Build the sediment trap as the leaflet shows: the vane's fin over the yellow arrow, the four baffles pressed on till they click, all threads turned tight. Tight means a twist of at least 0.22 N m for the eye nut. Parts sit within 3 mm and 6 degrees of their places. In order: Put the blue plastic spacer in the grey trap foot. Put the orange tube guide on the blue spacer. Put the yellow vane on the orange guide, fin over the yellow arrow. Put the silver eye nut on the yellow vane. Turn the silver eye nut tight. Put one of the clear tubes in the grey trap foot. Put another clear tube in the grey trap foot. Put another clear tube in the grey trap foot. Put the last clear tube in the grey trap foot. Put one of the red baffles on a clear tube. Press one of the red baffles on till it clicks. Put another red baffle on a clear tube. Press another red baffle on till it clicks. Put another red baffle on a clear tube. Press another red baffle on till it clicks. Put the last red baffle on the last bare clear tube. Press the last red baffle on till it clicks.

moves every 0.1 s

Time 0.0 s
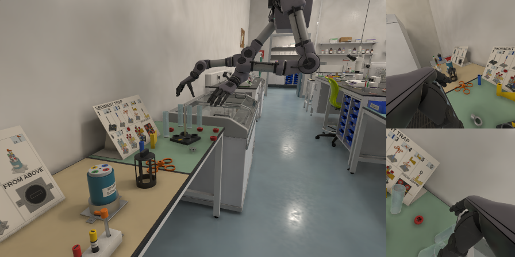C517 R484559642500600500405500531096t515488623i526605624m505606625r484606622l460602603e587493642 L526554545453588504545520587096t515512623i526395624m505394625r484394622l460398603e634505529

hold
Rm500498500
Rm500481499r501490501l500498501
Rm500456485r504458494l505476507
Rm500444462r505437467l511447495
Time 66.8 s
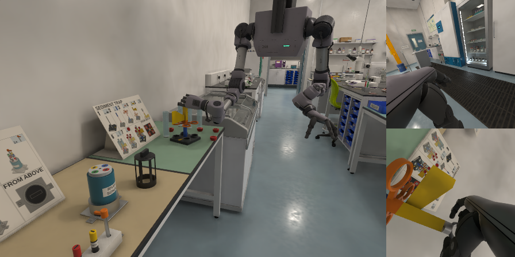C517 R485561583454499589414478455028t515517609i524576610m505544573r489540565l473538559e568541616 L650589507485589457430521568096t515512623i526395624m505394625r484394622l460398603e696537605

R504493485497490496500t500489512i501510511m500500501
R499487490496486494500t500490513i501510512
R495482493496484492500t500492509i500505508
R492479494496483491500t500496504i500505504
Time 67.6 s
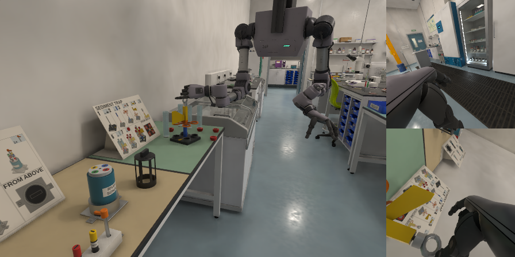C517 R482550575425523562435489425055t515498624i525592626m505544574r489540566l473538559e579544629 L650589506485589457430521568096t515512623i526395624m505394625r484394622l460398603e696537605

R494489499497484488500t500504500
R496491499497485488500t500503500
R497493500497485488500t500501500
R497494500497485487500
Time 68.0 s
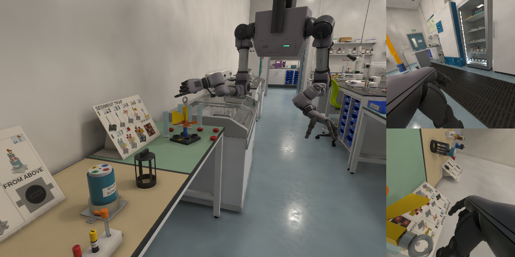C517 R479547574419539543452495413051t515502624i525592626m505544574r489540566l473538559e579545634 L650589507485589457430521568096t515512623i526395624m505394625r484394622l460398603e696537605

R497494500498486486500
R497496500498486485500t500499500
R497496500498486485500
R498497501499486485500
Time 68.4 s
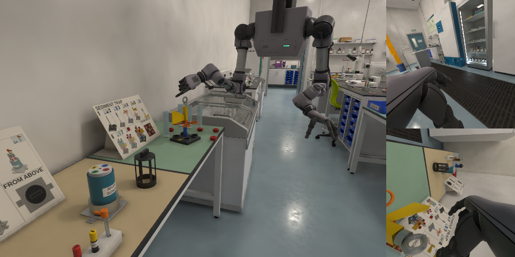C517 R478546573421556525471501404051t515501624i525592626m505544574r489540566l473538559e572545639 L650589507485589457430521568096t515512623i526395624m505394625r484394622l460398603e696537605

R498497501500487485500
R498498502500486485500
R498498502500486485500
R498499503500486485500
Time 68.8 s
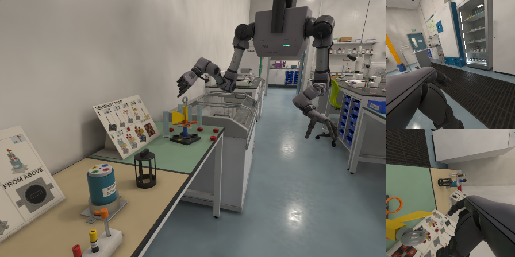C517 R478545573431571510491505401052t515501624i525592626m505544574r489540566l473538559e556542650 L650589507485589457430521568096t515512623i526395624m505394625r484394622l460398603e696537605

R498499503500487485500
R498499504501486484500
R497499505502486484500
R497499506502486485500
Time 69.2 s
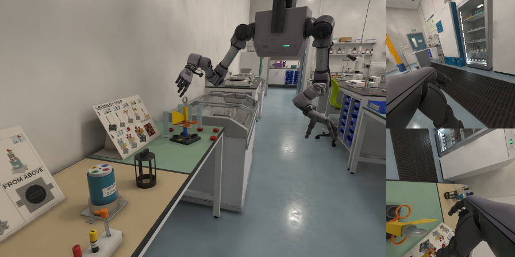C517 R478545574446584499512507401052t515501624i525592626m505544574r489540566l473538559e536530663 L650589507485589457430521568096t515512623i526395624m505394625r484394622l460398603e696537605

R497500506502486485500
R497501507502486485500
R497500507502486486500
R497500508503485487500
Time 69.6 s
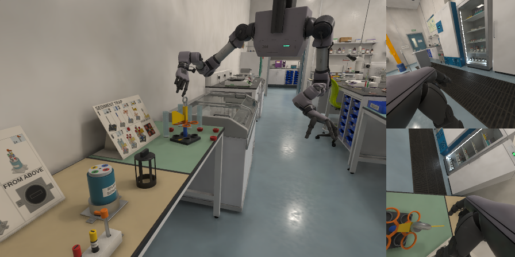C517 R478546577464593493534506406052t515501624i525592626m505544574r489540566l473538559e521515672 L650589507485589457430521568096t515512623i526395624m505394625r484394622l460398603e696537605

R497500508504485487500
R497501508504485488500
R497501509504484488500
R498503509504484489500
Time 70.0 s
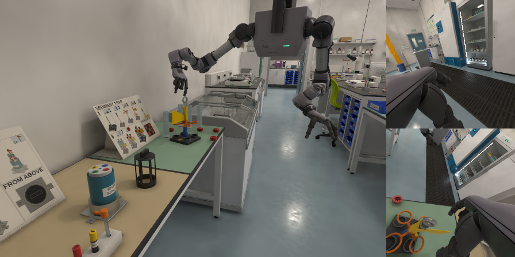C517 R477546580482598493555504417052t515501624i525592626m505544574r489540566l473538559e515509669 L650589507485589457430521568096t515512623i526395624m505394625r484394622l460398603e696537605

R498504508505483490500
R499507507505483491500
R499509506505484492500
R499512505505486494500
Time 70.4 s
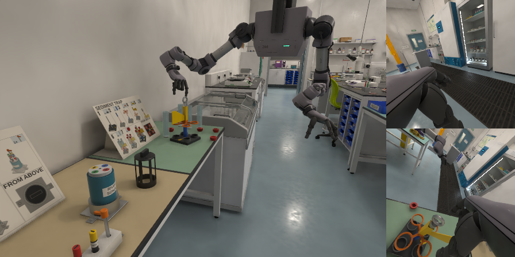C517 R477549584496600496574500432052t515501624i525592626m505544574r489540566l473538559e513512658 L650589507485589457430521568096t515512623i526395624m505394625r484394622l460398603e696537605

R500513503504489496500
R500515501503494498500
R500519500
R500516500
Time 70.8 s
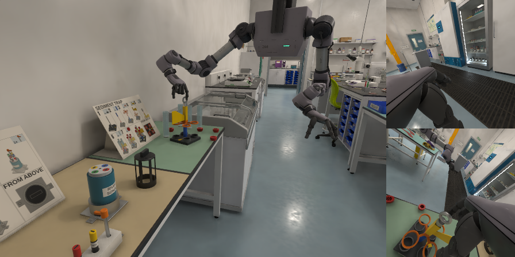C517 R477555585501600500580499441052t515501624i525592626m505544574r489540566l473538559e515516649 L650589507485589457430521568096t515512623i526395624m505394625r484394622l460398603e696537605

R500508500500500501500
R500502500
hold
hold
